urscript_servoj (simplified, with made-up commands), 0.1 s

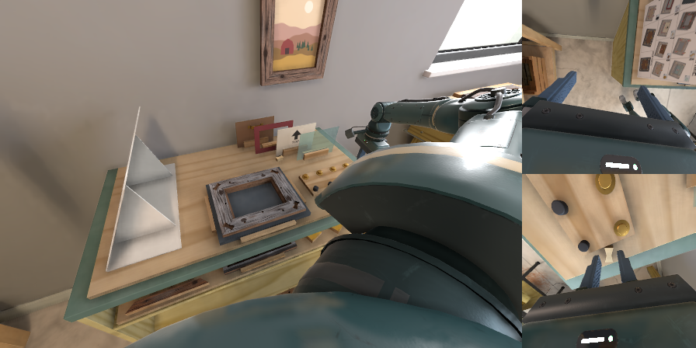R joints 69 98 -97 62 107 -67 -95, 226 -732 49, 0 1 -100, 82 -58 0, 30. L joints 112 35 -79 59 97 -99 -6, 596 253 416, 29 -19 -94, -56 -83 -1, 110. Torso joints 448. Base. Head -45 42. Camera 88 -59 522, 52 -53 -67, -71 -71 0
right: servoj([1.2000, 1.7148, -1.6964, 1.0765, 1.8715, -1.1733, -1.6617])
right: rq_move(186)
left: servoj([1.9542, 0.6153, -1.3874, 1.0335, 1.6846, -1.7288, -0.1117])
left: rq_move(0)
set_torso([0.448])
set_base([0.000, 0.000, 0.0000])
set_head([-0.7863, 0.7344])

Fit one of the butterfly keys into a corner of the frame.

right: servoj([1.1851, 1.6971, -1.7256, 1.0610, 1.9000, -1.1376, -1.6725])
set_base([0.000, 0.000, -0.0001])
set_head([-0.7841, 0.7340])
